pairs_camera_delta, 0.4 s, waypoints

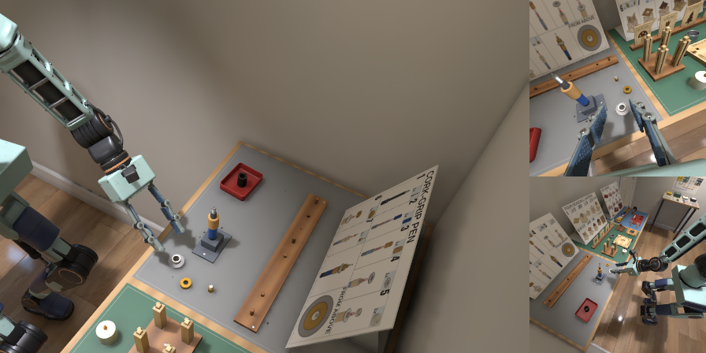R -222 130 1048, 49 82 28, -59 56 -58, 52. Base. Camera 963, 11 -67 -74

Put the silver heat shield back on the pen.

position x=-7 y=+18 z=+17 rotation rx=+0.2 ry=+0.4 rz=+0.8 | base forward=+0 left=+0 turn_left=+0.0
